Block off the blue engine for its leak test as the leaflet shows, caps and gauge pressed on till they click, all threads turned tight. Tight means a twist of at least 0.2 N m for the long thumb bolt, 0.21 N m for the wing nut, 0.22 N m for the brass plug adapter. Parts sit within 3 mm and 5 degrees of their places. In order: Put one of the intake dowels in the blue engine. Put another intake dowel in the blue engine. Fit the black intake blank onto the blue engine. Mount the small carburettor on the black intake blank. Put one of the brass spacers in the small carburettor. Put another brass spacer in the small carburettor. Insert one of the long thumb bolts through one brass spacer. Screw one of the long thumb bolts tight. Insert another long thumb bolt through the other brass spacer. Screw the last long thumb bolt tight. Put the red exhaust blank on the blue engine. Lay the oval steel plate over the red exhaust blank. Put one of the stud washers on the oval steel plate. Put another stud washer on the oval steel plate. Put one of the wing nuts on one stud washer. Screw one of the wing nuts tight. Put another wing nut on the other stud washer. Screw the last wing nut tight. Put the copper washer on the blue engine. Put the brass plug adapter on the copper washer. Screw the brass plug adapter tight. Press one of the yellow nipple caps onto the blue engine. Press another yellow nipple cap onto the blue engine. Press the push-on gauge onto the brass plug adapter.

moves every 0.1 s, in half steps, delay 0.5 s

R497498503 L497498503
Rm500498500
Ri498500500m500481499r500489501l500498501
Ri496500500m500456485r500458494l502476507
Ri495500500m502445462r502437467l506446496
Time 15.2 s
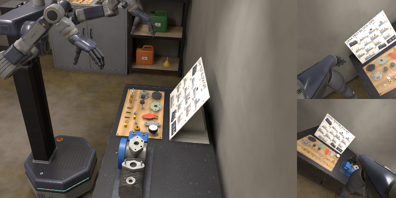C533 R441629516500600500600500492096t515488623i521606624m504606625r487607622l472604602e358628502 L496630617500600500400500508096t515512623i521394624m504394625r487393622l472396602e444616684

Rm502460457r503450448l507439468
Ri498500500m502483470r502478457l505462455
Rl501489465
Rm500499494l500500486
Rm500500495r500500498l501500496
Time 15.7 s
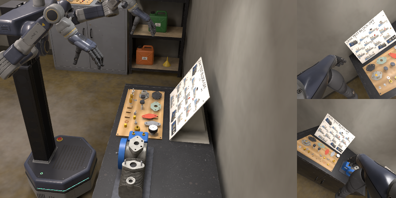C533 R441629516500600500600500492091t515488623i519605624m504583622r487589622l472597606e358628502 L496630617500600500400500508096t515512623i521394624m504394625r487393622l472396602e444616684

Rr500500498l501500498 B500498502
Rr500500498 B500491506
Rr500500498 B500483511
Rl500501499 B500474517
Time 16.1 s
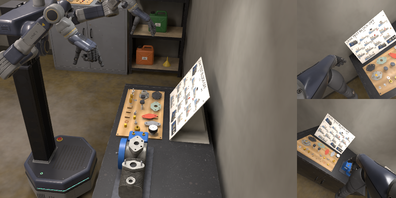C533 R441629516500600500600500492072t515488623i516605624m506544579r490540571l479537566e358628502 L496630617500600500400500508096t515512623i521394624m504394625r487393622l472396602e444616684

B501466522
Rr500501499 B501459527
Rl500501499 L499500496 B501453531
B501448534
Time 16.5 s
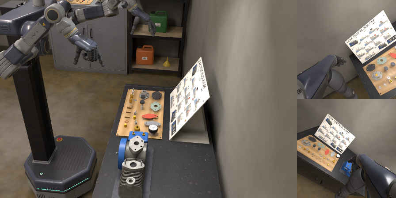C533 R442628516500600500600500493072t515488623i515605624m506544574r490539568l479538561e359628501 L496630618500600500400500507096t515512623i521394624m504394625r487393622l472396602e443616683

B502444537
B502441539
B502440540
B502440539
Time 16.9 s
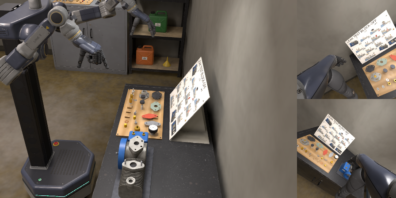C533 R448629508500600500600500499072t515488623i515605624m506544574r490540567l479539560e366628488 L496630613500600500400500501096t515512623i521394624m504394625r487393622l472396602e439616676

B502441539
B502443537
B501447535
B501451532
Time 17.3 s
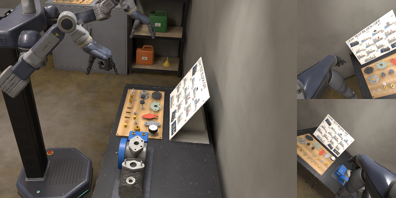C533 R460629496500600500599500510072t515488623i515605624m506544574r490540566l479539559e381628467 L496630605500600500401500490096t515512623i521394624m504394625r487393622l472396602e433616661

B501457528
B501464524
R497498505 B500472519
B500480513
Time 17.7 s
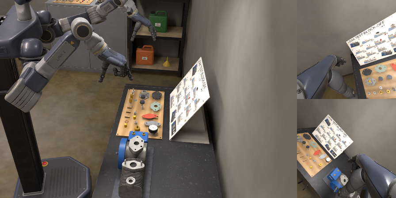C533 R475629484500600500598500522072t515488623i515606624m506544574r490540566l479539559e400628446 L498630597500600500402500478096t515512623i521394624m504394625r487393622l472396602e428616646

B500489507
hold
hold
hold
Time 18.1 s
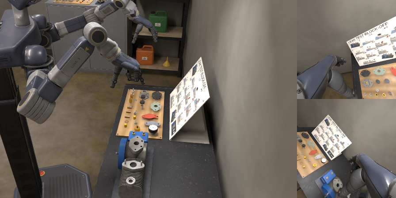C533 R487629476500600500595500530072t515488623i515606624m506544574r490540566l479539559e415628433 L499630591500600500405500470096t515512623i521394624m504394625r487393622l472396602e426616634

hold
hold
hold
hold
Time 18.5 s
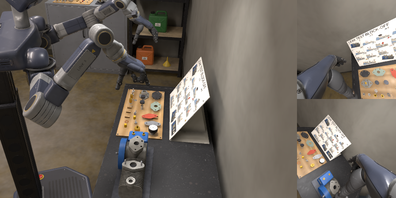C533 R490629474500600500595500533072t515488623i515606624m506544574r490540566l479539559e420628429 L500630589500600500406500467096t515512623i521394624m504394625r487393622l472396602e425616630

hold
hold
hold
R497496503500504500500t500506502i500494502 L465498528
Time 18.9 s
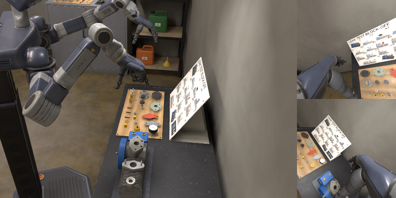C533 R490629475500600500595500533072t515488623i515606624m506544574r490540566l479539559e419628429 L500630590500600500405500467096t515512623i521394624m504394625r487393622l472396602e425616630

R497494507500506500500t500512501i500489501 L432498556
R493496526500508500500i500488501 L419498571
R492504547500508500500t500510499i500489496 L419500573e450514572
R494522569500508498500t500509495i500488488 L421500570e441506570
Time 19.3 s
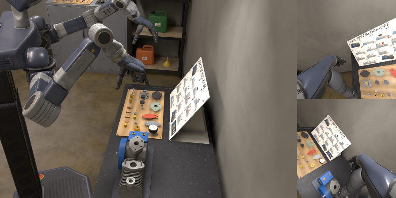C533 R490629475500600500595500533072t515488623i515606624m506544574r490540566l479539559e419628429 L500630590500600500405500467096t515512623i521394624m504394625r487393622l472396602e425616630

R494538585500508498500t500512488i500487483 L420498566e427496571
R494548593500508500500t501512484i501490487 L420498566e426496563
R492550596500508500500t501510487i501490494 L420498566e428510556
R492552596500506500500t501512493i501490499 L420500566
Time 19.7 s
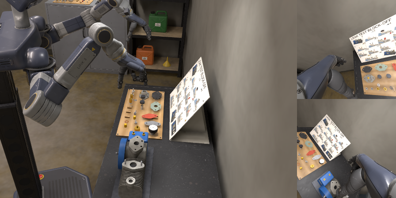C533 R490628477499600500596500529056t515498625i515594626m506544574r490540566l479539559e420626429 L489630599500600500406500467096t515512623i521394624m504394625r487393622l472396602e419619641

R492554594500506500500i501489500 L423500568
R491556592500508500500t501511499i501495499e567506543 L423500568
R493556590500508500500i501496500e573512554 L422498566
R493556590502508500500t500504500i500499500 L422498566e413516531
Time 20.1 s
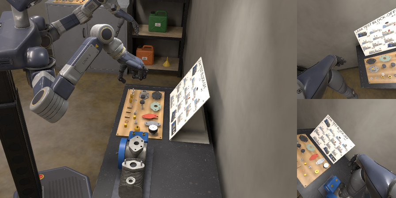C533 R489636494500600500597500523033t516513613i516578609m506544574r490540566l479539559e426625432 L472630613500600500406500467096t515512623i521394624m504394625r487393622l472396602e404619657

R493558590502508498500t500498499i501492498m500500499r500500499l500500499 L422500566e395504527
R491558590500508498500t500497500i500498500m501500500l500499500 L420500564e379492518
R492558588500508500500t500502499i500496499m501500500 L427498559e381488507
R494558587500508500500t501512496i502491496m500500498r500500498l501500498 L455498536e428490499
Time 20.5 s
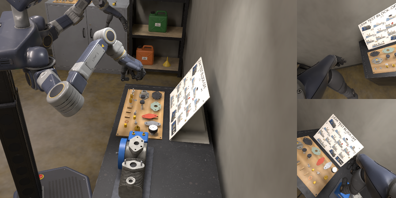C533 R488648514499600500598501518015t517525606i517566608m506543574r490540566l479539559e438624439 L456630628500600500406500467096t515512623i521394624m504394625r487393622l472396602e389625667

R494562587502508500500t500501500i500500499m499500500r500500501l501500500 L484498512e477498499
R496562585502508500500t500499501i499505501m499500501r500500501 Le502498500
R495562583500508500500
R493562583500508498500
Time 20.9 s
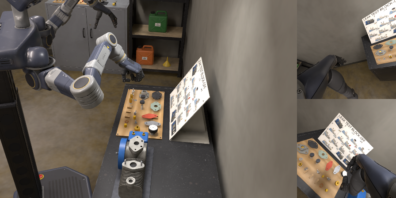C533 R487661534500600500599500512010t517527606i518561607m506543574r490540566l478539559e453624454 L439630643500600500405500467096t515512623i521394624m504394625r487393622l472396602e366627673

R492562586502506498500i500501501
R491562584502506500500
R493564581500508500500
R495566581500508500500e498536595
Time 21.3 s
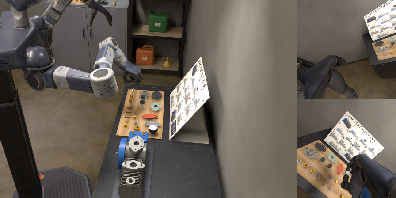C533 R486675554499600500600501506005t518532605i518560606m506543574r490540566l479539559e464627473 L434630648500600500405500467096t515512623i521394624m504394625r487393622l472396602e356626673

R495568581502508498500e491536590
R494570577502508498500e484538587
R494570569502506500500e479540582
R496556548502504500500e482530557
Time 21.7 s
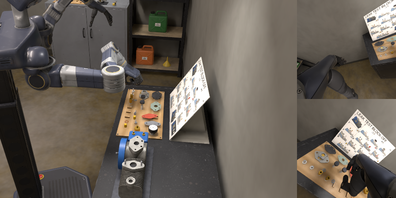C533 R485689573500600500600500500008t517531606i518564608m506543574r490540566l479539559e469635494 L434630648500600500405500467096t515512623i521394624m504394625r487393622l472396602e356626673

R497536523
R499516506
hold
hold
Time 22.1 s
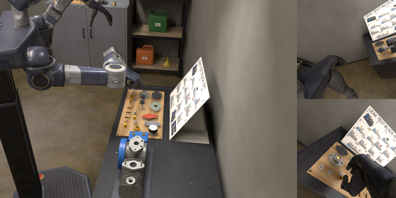C533 R484704591500600499600500494008t517531606i518564608m506543574r490540566l479539559e467643515 L434630648500600500406500467096t515512623i521394624m504394625r487393622l472396602e356626673

hold
hold
hold
R497498497
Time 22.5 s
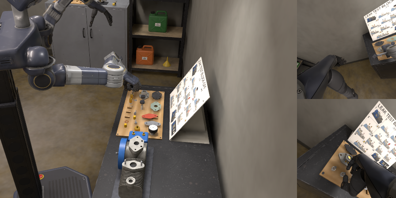C533 R484713598500600500600500492008t517531606i518564608m506543574r490540566l479539559e465647523 L434630648500600500406500467096t515512623i521394624m504394625r487393622l472396602e356626673

R497498495 L497498495
hold
R499498496
hold
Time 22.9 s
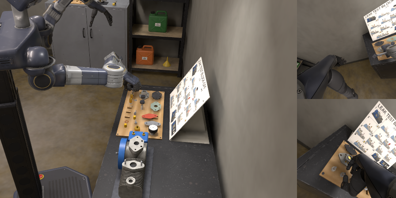C533 R484713598500600500600500492008t517531606i518564608m506543574r490540566l479539559e465647523 L434630648500600500405500467096t515512623i521394624m504394625r487393622l472396602e356626673

hold
R499512496
R501524496
R501524496
R499514496
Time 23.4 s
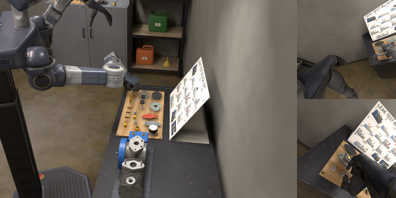C533 R484713598500600500600500492008t517531606i518564608m506543574r490540566l479539559e465647522 L433630647500600500405500467096t515512623i521394624m504394625r487393622l472396602e356626673

hold
hold
R500500498
hold
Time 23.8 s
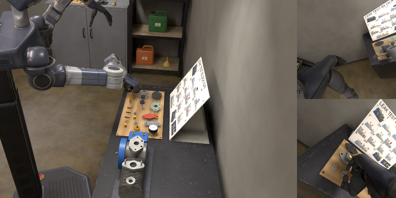C533 R484716597500600500600500492008t517531606i518564608m506543574r490540566l479539559e465649522 L433630648500600500405500467096t515512623i521394624m504394625r487393622l472396602e356626673

Rt500504500i500496500 L499498496
Ri500495500
Rt500504500i500495500
Ri501495500
Ri501495500
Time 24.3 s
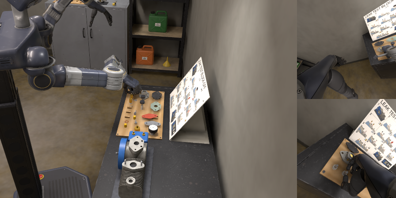C533 R484718597500600500600500492008t517531606i518564608m506543574r490540566l479539559e464650522 L433630648500600500405500467096t515512623i521394624m504394625r487393622l472396602e356626673

Rt500502500i501495499
Rt500499500i500499499
Rt500500499i500498498m500500499r500500499
Rt500502498i500497498m500500497r500500497l500500498
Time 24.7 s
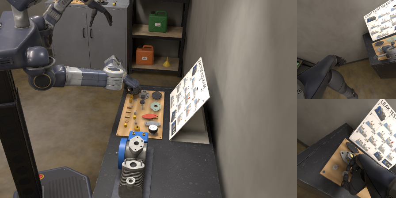C533 R484718597500600500600500492002t517534606i518560608m506543574r490540566l479539559e464650522 L434630647500600500405500467096t515512623i521394624m504394625r487393622l472396602e356626673

Rt501503498
Rt501504499i501497499m500500497r500500497l501500497
Rm500500497r500500497
Ri500497499m500500497r500500497l501501497
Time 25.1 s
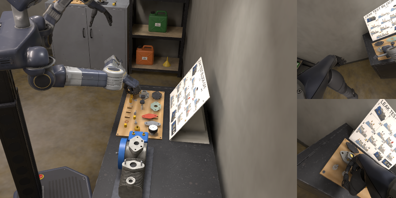C533 R484718597500600500600500492000t517535606i519556608m506543574r490540566l479539559e464650522 L434630647500600500405500467096t515512623i521394624m504394625r487393622l472396602e356626673

R498496498i500496499m500500497r500500497
R498490498m500500497l500501498
R498482498m500500497r500501498
R497472497
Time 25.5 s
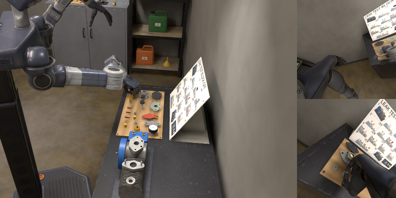C533 R484718597500600500600500492000t518536605i519555607m506543571r490540563l479539557e464650522 L434630647500600500405500467096t515512623i521394624m504394625r487393622l472396602e356626673

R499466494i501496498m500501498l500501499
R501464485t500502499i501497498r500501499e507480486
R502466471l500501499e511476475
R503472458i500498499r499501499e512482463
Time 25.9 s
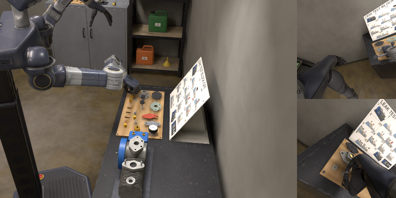C533 R484717597500600500600500492000t518536606i519555608m506543567r490540560l479540554e464650522 L434630647500600500405500467096t515512623i521394624m504394625r487393622l472396602e356626673

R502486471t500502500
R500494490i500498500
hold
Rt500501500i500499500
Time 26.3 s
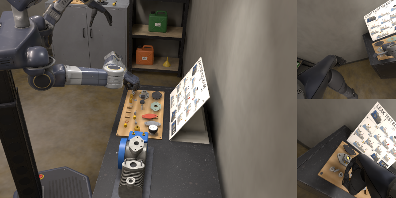C533 R484710596500600500600500492000t518538605i520551607m506544564r490541558l479541553e466647521 L433630648500600500405500467096t515512623i521394624m504394625r487393622l472396602e356626673

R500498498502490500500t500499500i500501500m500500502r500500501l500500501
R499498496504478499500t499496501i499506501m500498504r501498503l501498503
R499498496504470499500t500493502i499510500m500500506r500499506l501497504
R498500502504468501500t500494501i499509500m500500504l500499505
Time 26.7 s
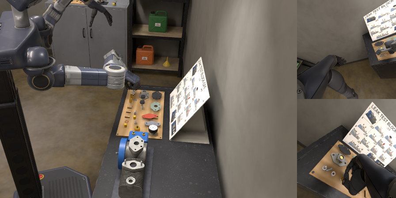C533 R485707591500600500600500492000t518539605i519551607m506544564r490542558l478541552e467644516 L434630647500600500405500467096t515512623i521394624m504394625r487393622l472396602e356626673

R501516524504468501500m500500502r500500504l500500504
R506540554504468501500m500500502e494518522
R504546556502476502500m500500502r500500502e491520535
R502536536502490500500m500500502l500500501e492518528
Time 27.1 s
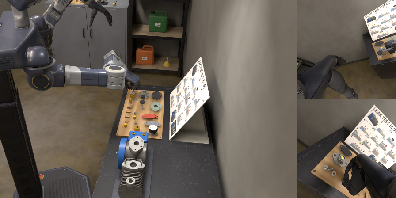C533 R485707591500600501600500500000t518538606i519553608m506544566r490541559l478541553e468644513 L433630648500600500406500467096t515512623i521394624m504394625r487393622l472396602e356626673

R501520514m500500502r500500501
R498506502m500500502
Rm500500502
hold
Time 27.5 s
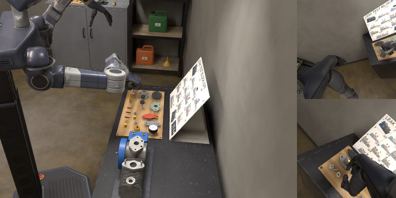C533 R485711597499600504597500524006t518532607i518562608m506543570r490540565l479539559e468646511 L434630647500600500405500467096t515512623i521394624m504394625r487393622l472396602e356626673

Rt500498500i500502500
R498508498t499495500i499504500
R495518497i499504500
R495520495t500498500
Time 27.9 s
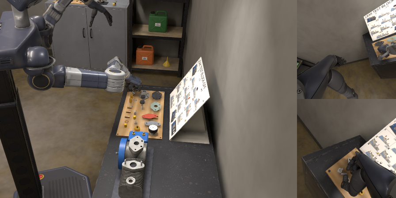C533 R486716603499600504596500529006t518532607i518562608m506543573r490540566l478539560e467649515 L434630648500600500406500467096t515512623i521394624m504394625r487393622l472396602e356626673

R495514495
R497508497
hold
hold
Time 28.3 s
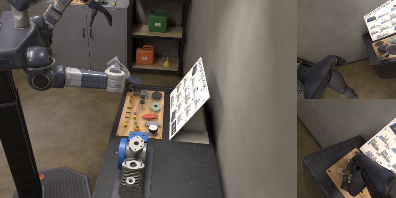C533 R486717603499600504596500529009t518530607i518564608m506543574r490540566l478539560e467649515 L434630647500600500405500467096t515512623i521394624m504394625r487393622l472396602e356626673

hold
R499500496
R499502496502502500500
hold
